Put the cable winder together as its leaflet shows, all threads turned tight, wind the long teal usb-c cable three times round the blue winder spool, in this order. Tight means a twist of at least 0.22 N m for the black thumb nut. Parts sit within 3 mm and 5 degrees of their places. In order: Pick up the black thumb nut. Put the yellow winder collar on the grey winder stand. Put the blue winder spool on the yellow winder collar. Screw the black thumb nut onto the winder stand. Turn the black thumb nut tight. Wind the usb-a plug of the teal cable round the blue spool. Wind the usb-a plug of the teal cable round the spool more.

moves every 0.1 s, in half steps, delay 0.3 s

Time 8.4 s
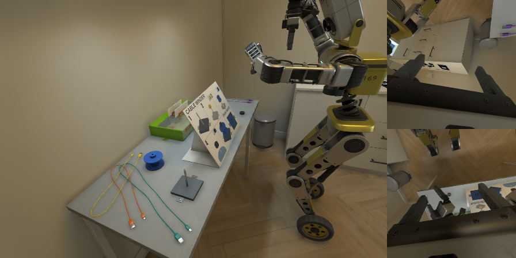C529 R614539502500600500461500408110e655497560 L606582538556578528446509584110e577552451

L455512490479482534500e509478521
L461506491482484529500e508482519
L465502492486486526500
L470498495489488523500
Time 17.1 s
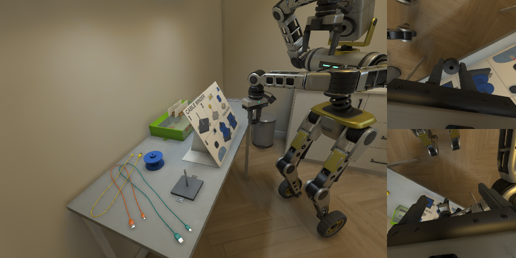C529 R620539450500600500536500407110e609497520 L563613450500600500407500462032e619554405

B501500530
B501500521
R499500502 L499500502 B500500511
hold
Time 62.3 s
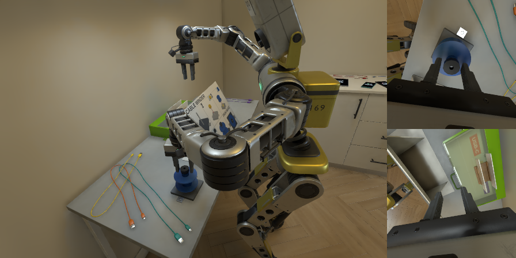C529 R488565497500600500421500561040e550521532 L479620385500600500401500516043e508558319

L500500500500594500460
L500500500500606500467
L500500500500604500500
L500500500500604500500
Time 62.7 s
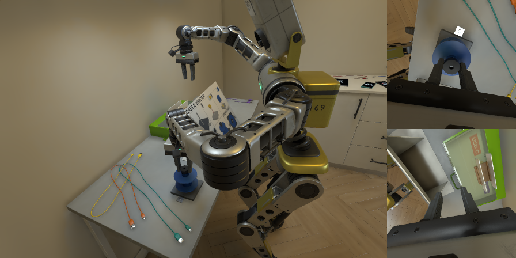C529 R488565497500600500421500561040e550521532 L479620385500600500408500539033e508557319

L500500500500604500500e498494504
L500500500500604500500
L500500500500604500500
L500500500500604500500
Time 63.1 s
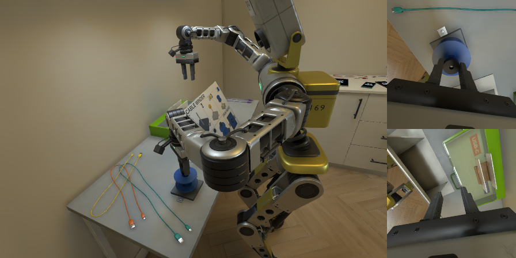C529 R488565497500600500421500561040e550521532 L479620385500600500464500593032e508558319

L500500500500604500500
L500500500500604500500
L500500500500604500500e500496500
L500500500500606500500
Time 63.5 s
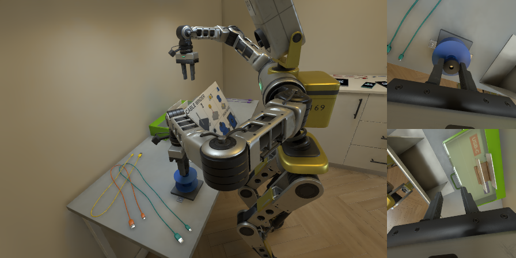C529 R488565497500600500421500561040e550521532 L479620385500600500541500591032e508558319

L500500500500606500500
L500500500500604500500
Re500500498 L500500500500604500500e500494500
L500500500500604500500
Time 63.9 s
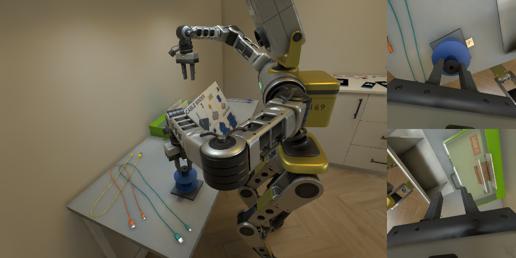C529 R488565497500600500421500561040e550521532 L479620385500600500594500534032e508558319

L500500500500604500500
L500500500500604500500
L500500500500604500500
L500500500500604500500e500496500
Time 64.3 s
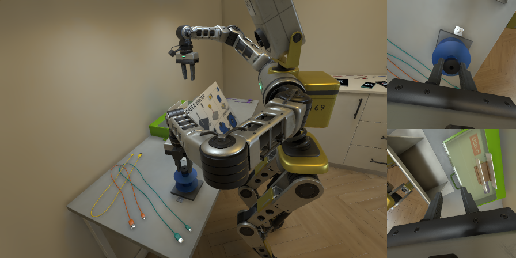C529 R488565497500600500421500561040e550521532 L479620385500600500590500457032e508557320

L500500500500604500500
L500500500500604500500
L500500500500604500500
L500500500500604500500e500494502
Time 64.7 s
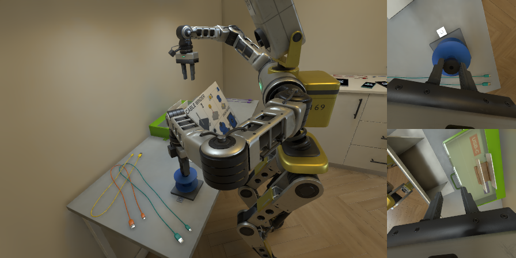C529 R487565497500600500421500561040e550521532 L479620385500600500533500406032e508557319

L500500500500604500500
L500500500500604500500
L500500500500598500500
L500500500500560500500
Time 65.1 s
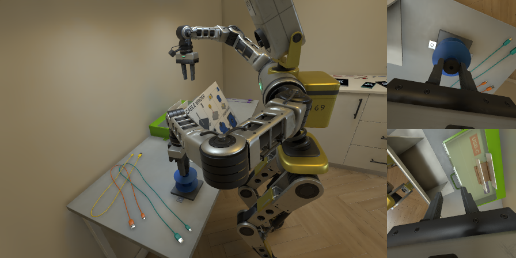C529 R488565497500600500421500561040e550521532 L479621385500600500456500410032e508557319

L500500500500520500500
L500500500500504500500
hold
L500500500500496500511
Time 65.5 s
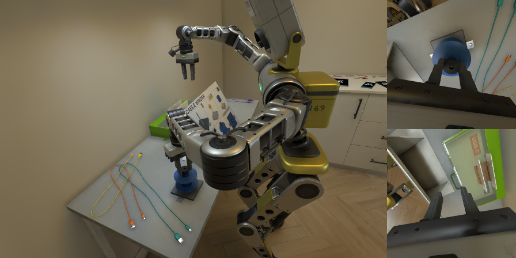C529 R488565497500600500421500561040e550521532 L479621385500600500415500448032e508557319

L500500500500476500500
L500500500500452500500
L500500500500424500500e500494500
L500500500500402500500
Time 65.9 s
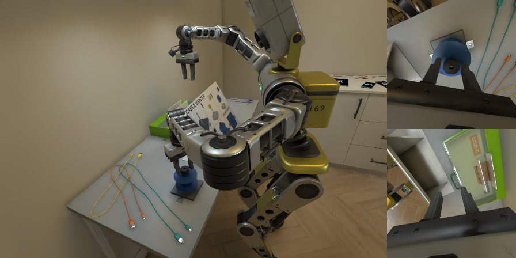C529 R488565497500600500421500561040e550521532 L479621385500600500416500445043e508557319

L500500502500394500500
L500500500500394500500
L500500500500392500500
L500500500500392500500e500496500
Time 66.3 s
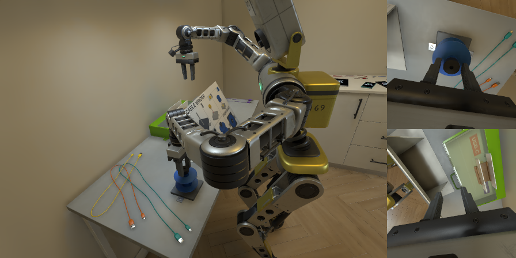C529 R488565497500600500421500561040e550521532 L479621385500600500464500407043e508557319

L500500500500392500500
L500500500500392500500
L500500500500392500500
L500500500500392500500
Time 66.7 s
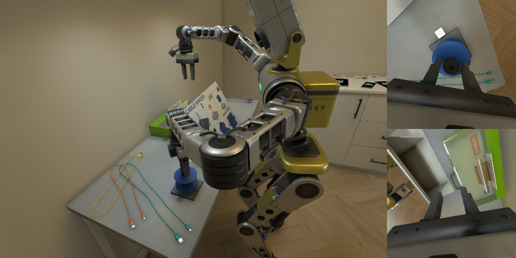C529 R488565497500600500421500561040e550521532 L479620385500600500543500410043e508557320

L500500500500392500500e502494498
L500500500500392500500
L500500500500392502500
L500500500500392500500
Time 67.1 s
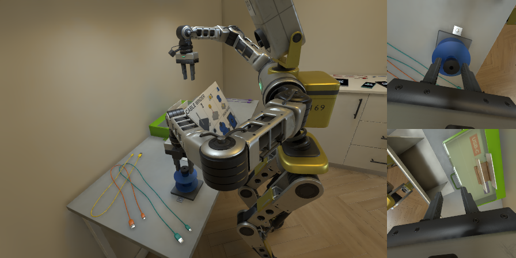C529 R488565497500600500421500561040e550521532 L479621385500600500596500471043e508558320

L500500500500392500500
L500500500500392500500
L500500500500392500500e500498500
L500500500500392500500
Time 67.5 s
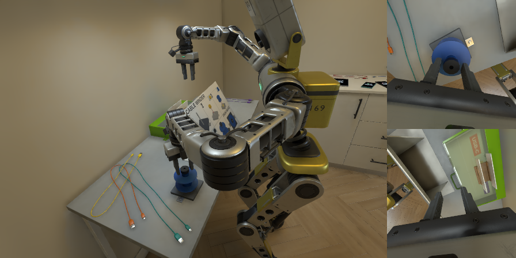C529 R488565497500600500421500561040e550521532 L479620385500600500586500551043e508558319

L500500500500392500500
L500500500500392500500e502496498
L500500500500392500500
L500500500500392500500
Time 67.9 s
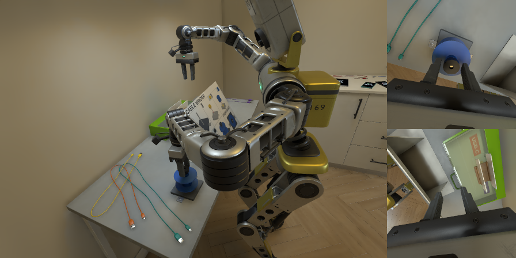C529 R488565497500600500421500561040e550521532 L479621385500600500521500598043e508558319

L500500500500392500500
L500500500500392500500
L500500500500392500500e498496504
L500500500500400498500
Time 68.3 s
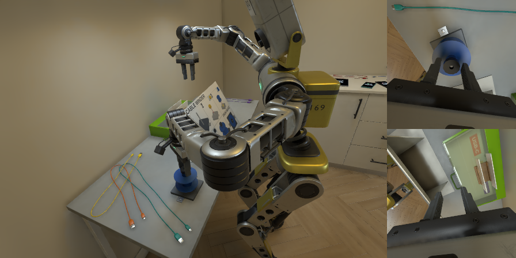C529 R488565497500600500421500561040e550521532 L479621385500600500443500582043e508558319

L500500500500438500500
L500500500500478500500
L500500500
hold
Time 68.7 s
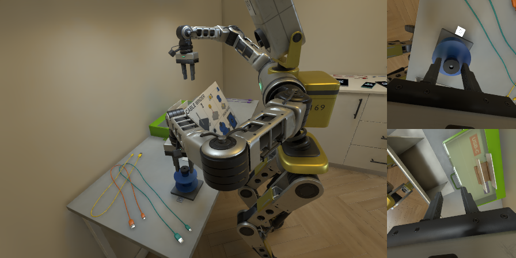C529 R488565497500600500421500561040e550521532 L479620385500600500402500520043e508558319

L500500500500508500460
L500500500500548500460
L500500500500588500464
L500500500500604500500
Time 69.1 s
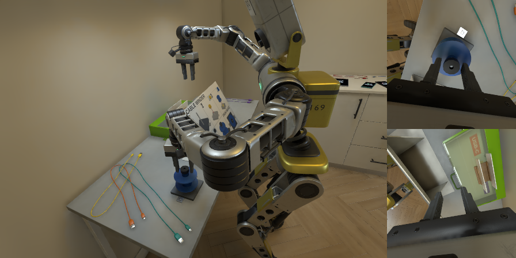C529 R488565497500600500421500561040e550521532 L479621385500600500401500517043e508558319

L500500500500604500500e500496500
L500500500500604500500
L500500500500604500500
L500500500500604500500
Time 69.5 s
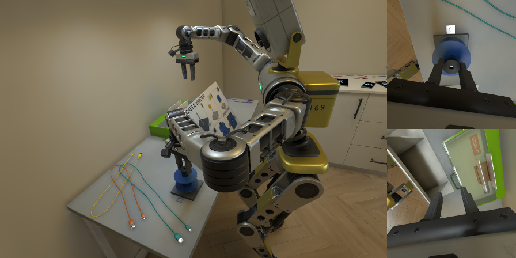C529 R488565497500600500421500561040e550521532 L479621385500600500431500573033e508558319

L500500500500604500500e500496502
L500500500500604500500
L500500500500604500500
L500500500500604500500
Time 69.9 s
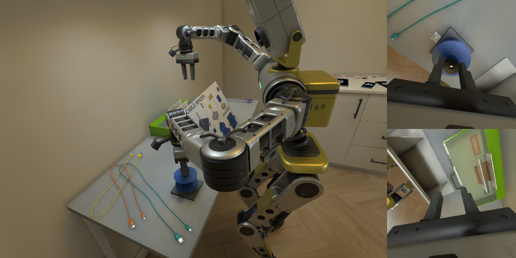C529 R488565497500600500421500561040e550521532 L479621385500600500503500600033e508558319

L500500500500604500500e502494498
L500500500500604500500
L500500500500604500500
L500500500500604500500
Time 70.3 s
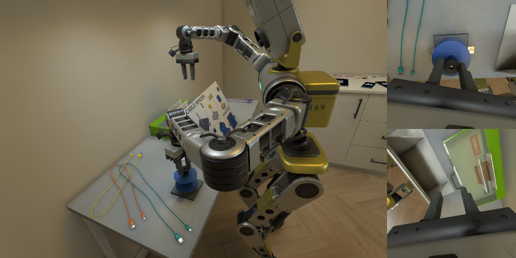C529 R488565497500600500421500561040e550521532 L479621385500600500574500568033e508558319

L500500500500604500500
L500500500500604500500e500498500
L500500500500604500500
L500500500500604500500
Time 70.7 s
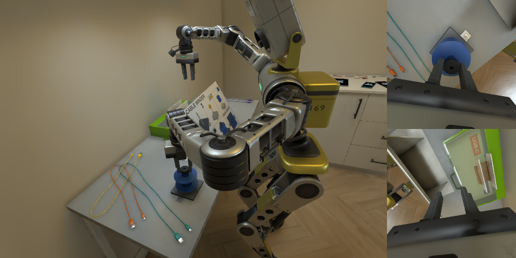C529 R488565497500600500421500561040e550521532 L479621385500600500600500495033e508558319

Re500502500 L500500500500604500500e500496500
L500500500500604500500
L500500500500604500500
L500500500500604500500
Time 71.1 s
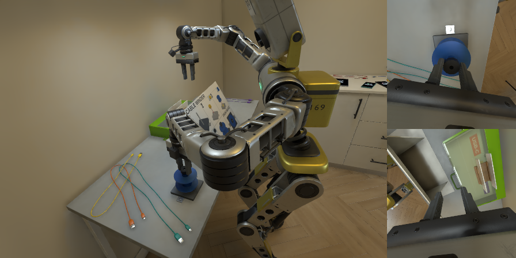C529 R488565497500600500421500561040e550521532 L479621385500600500567500425033e508558319

L500500500500604500500
Re500500500 L500500500500604500500e498494502
L500500500500604500500
L500500500500604500500
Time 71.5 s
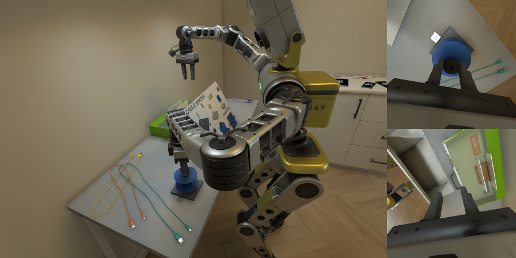C529 R488565497500600500421500561040e550521532 L479621385500600500494500400033e508558319

L500500500500596500500
L500500500500560500500
L500500500500522500500
hold
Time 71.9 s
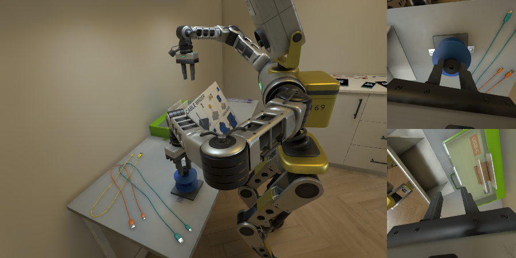C529 R488565497500600500421500561040e550521532 L479621385500600500425500434033e508557319

hold
L500500500500476500510
L500500500500448500500
L500500500500422500500e498492504
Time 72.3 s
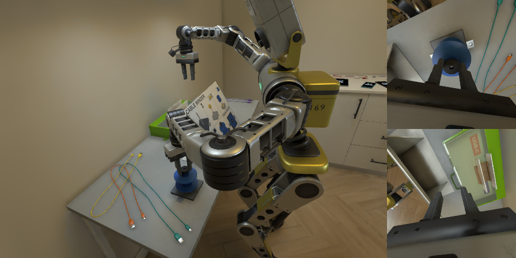C529 R488565497500600500421500561040e550521532 L479621385500600500414500449033e508558319

L500500500500404500500
L500500500500394500500
L500500500500392500500
L500500500500392500500
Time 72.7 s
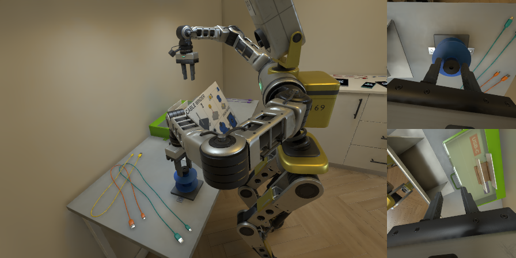C529 R488565497500600500421500561040e550521532 L479621385500600500446500416043e508557319

L500500500500392500500
L500500500500392500500e500496500
L500500500500392500500
L500500500500392500500
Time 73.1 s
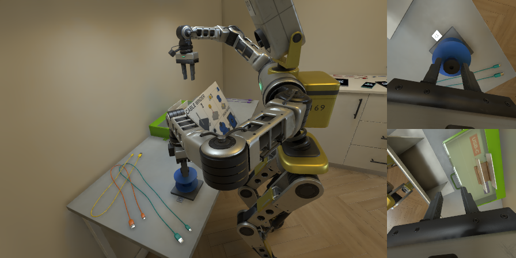C529 R488565497500600500421500561040e550521532 L479621385500600500524500403043e508558319

L500500500500392500500
L500500500500392500500
L500500500500392500500e502496498
L500500500500392500500
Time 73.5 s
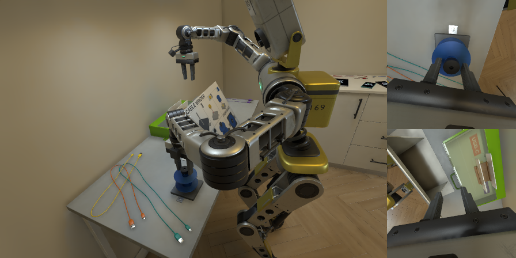C529 R488565497500600500421500561040e550521532 L479621385500600500588500452043e508558320

L500500500500392500500
L500500500500392500500
L500500500500392502500e502496498
L500500500500392502500
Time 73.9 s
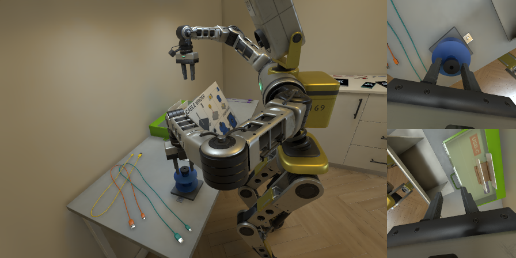C529 R488565497500600500421500561040e550521532 L479621385500600500595500532043e508558320

L500500500500392500500
L500500500500392498500
L500500500500392500500
L500500500500392500500e498498504
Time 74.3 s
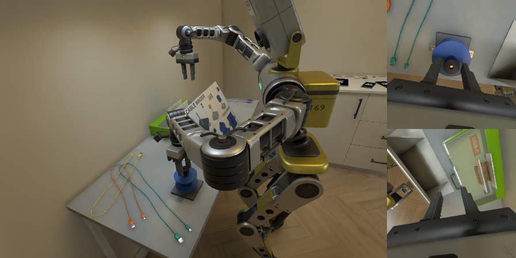C529 R488565497500600500421500561040e550521532 L479621385500600500541500591043e508558319

L500500500500392500500
L500500502500392500500
L500500500500392500500
L500500500500392500500e500494502
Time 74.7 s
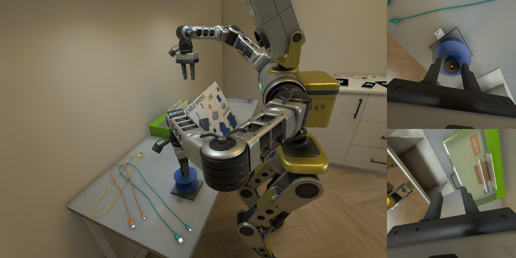C529 R488565497500600500421500561040e550521532 L479621385500600500461500592043e508558319

L500500500500398500500
L500500500500438500500
L500500500500478500500
L500500500
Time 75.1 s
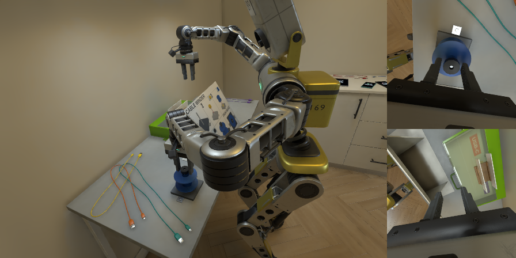C529 R488565497500600500421500561040e550521532 L479621385500600500406500534043e508558319

hold
L500500500500510500460
L500500500500548500460
L500500500500588500462
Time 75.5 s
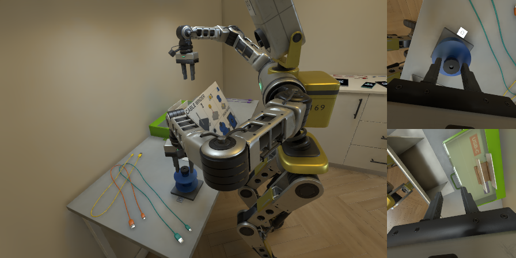C529 R488565497500600500421500561040e550521532 L479621385500600500401500515043e508558319

L500500500500606500500
L500500500500608500500e502496498
L500500500500608500500
L500500500500608500500
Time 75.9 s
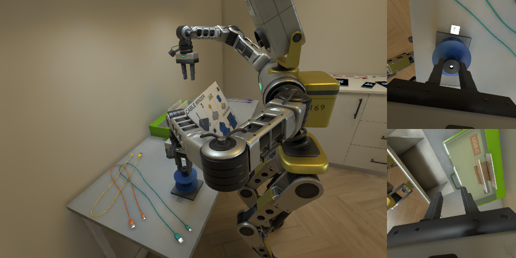C529 R488565497500600500421500561040e550521532 L479621385500600500418500557032e508558319

L500500500500610500500
L500500500500610500500e500498500
L500500500500608500500
L500500500500608500500
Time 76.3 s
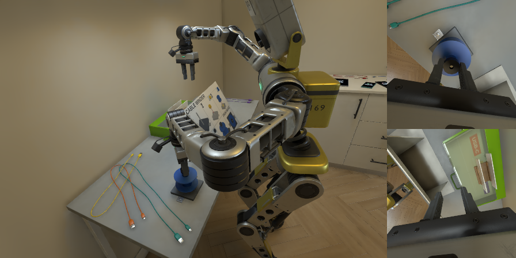C529 R488565497500600500421500561040e550521532 L479621385500600500487500599032e508558319

L500500500500608500500e500496502
L500500500500610500500
L500500500500610500500
L500500500500608500500
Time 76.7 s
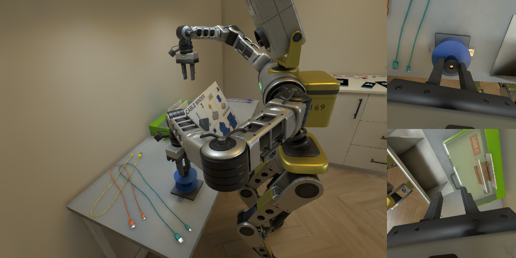C529 R488565497500600500421500561040e550521532 L479621385500600500564500577032e508558319

L500500500500608500500e498498502
L500500500500610500500
L500500500500612500500
L500500500500606500500
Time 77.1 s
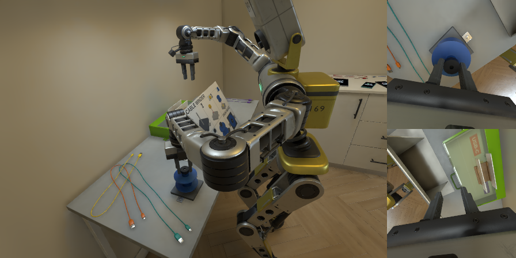C529 R488565497500600500421500561040e550522532 L479621385500600500600500505032e508558319

Re500500498 L500500500500568500500e500494500
hold
L500500500500506500500
hold
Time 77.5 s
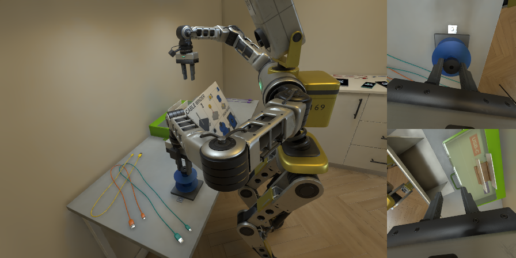C529 R487565497500600500421500561040e550521532 L479621385500600500576500435033e508558319

L500500500500502500514
hold
hold
hold
L500496500
